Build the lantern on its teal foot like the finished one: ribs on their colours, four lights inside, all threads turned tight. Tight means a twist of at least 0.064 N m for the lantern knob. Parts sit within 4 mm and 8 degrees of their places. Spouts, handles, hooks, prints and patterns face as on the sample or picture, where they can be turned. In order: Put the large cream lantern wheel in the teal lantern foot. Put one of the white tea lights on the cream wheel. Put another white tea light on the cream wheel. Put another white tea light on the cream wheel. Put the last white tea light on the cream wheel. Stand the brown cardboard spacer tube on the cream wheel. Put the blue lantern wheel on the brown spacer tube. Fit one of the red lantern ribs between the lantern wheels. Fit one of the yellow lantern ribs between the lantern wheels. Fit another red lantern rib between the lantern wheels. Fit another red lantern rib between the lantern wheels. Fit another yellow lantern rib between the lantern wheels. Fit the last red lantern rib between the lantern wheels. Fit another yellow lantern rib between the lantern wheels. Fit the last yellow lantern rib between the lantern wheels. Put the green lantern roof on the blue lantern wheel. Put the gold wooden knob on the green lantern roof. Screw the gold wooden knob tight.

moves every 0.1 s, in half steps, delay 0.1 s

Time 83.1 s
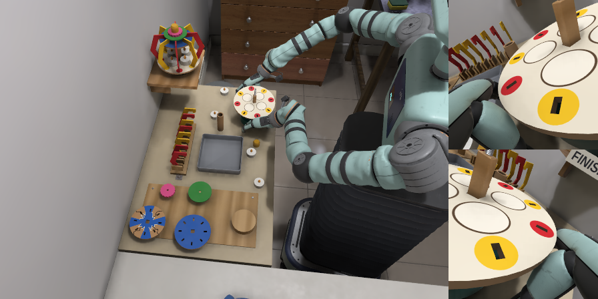C554 R525759501496596472401493491081t512491603i518587605m503590605e612681524 L530761462487594533598508516081t513510603i518411604m503411605e560704379

R499466511 L502468485
R502454506 L502456491e486492487
R502458501 L500458494
R501468498i500502499e498476507 L501470496
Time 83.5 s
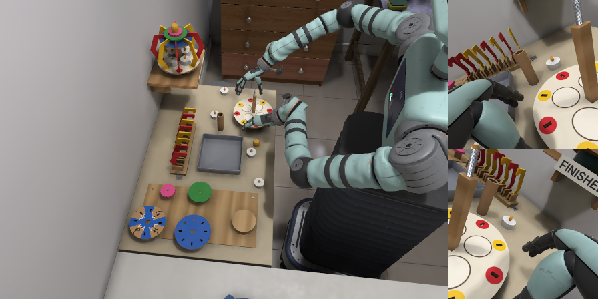C554 R525752504495596472401492491081t512490603i518587605m503590605e613677526 L530754459487594533598508516081t513510603i518411604m503411605e558704375

R501482498e497486503 L501482498
hold
hold
hold
hold
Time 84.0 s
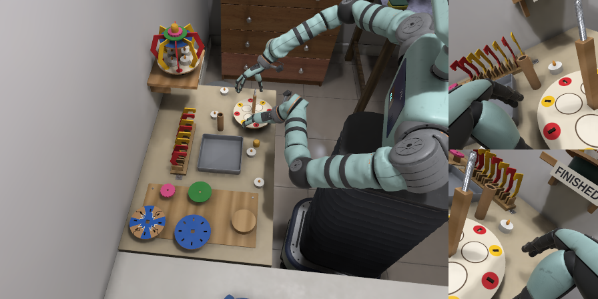C554 R525749504495596472401493491081t512490603i518585605m503590605e613674527 L530751459487594532598508516081t513510603i518411604m503411605e557704374

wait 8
R503494497 L504498499
R506494498 L506498500 B501501500
R510496499 L511496501 B503502501
R513498501 L513496501 B505502502
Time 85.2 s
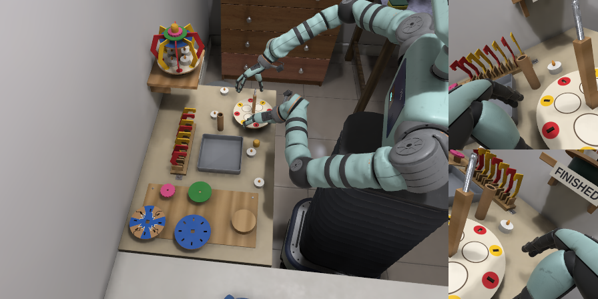C554 R525749504495596472401492491081t512490603i518586605m503590605e613673528 L531751459487594532598508516081t513510603i518411604m503411605e557704374

R515498502 L515498502 B506503502
R519496503 L518498503502502499500 B507504502
R524494504 L522496504 B509505502
R528496505500502500500 L524496504 B510505503
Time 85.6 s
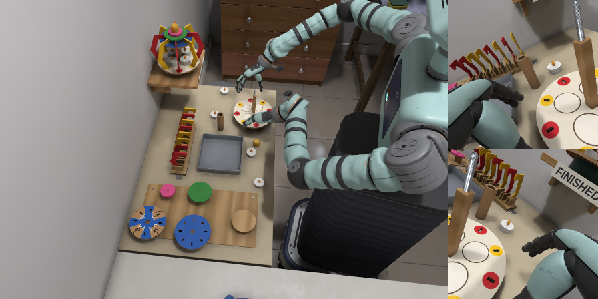C554 R525749504495596472401492490081t512490603i518586605m503590605e612673528 L531751459487594533598508516081t513510603i518411604m503411605e556705374

R531498506 L527498507500502500500 B511505503
R533496507 L531498508 B512506503
R536496509500502500500 L533496508e509502512 B512507504
R535496507 L533496508500502500500 B513507504
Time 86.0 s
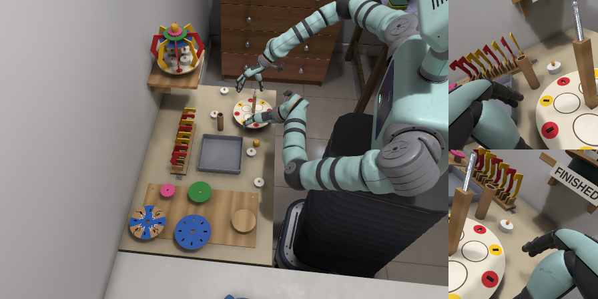C554 R525749504495596472401492491081t512490603i518586605m503590605e611671530 L531751460487594533598508516081t513510603i518411604m503411605e554707374

R539496506 L535496507 B514507504
R539496506500502500500 L536498509 B514507504
R539498508 L536498509500502500500 B514507504
R539496508 L535496509 B514508504
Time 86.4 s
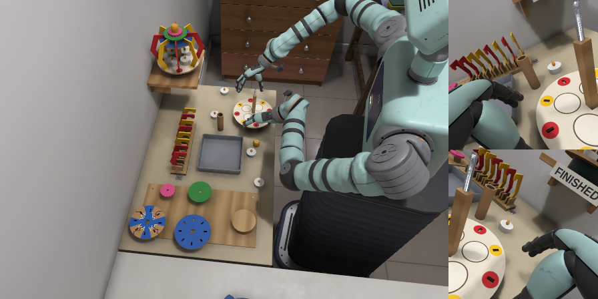C554 R525749504495596472401492491081t512490603i518586605m503590605e610668531 L531751460487594533598508516081t513510603i518411604m503411605e551708374

R539496509500502500500 L535496510500502500500 B514508505
R537496507 L537496507 B514507505
R536496505 L535498508 B514507504
R536496506500502500500 L533498509500502500500e512500514 B513507503
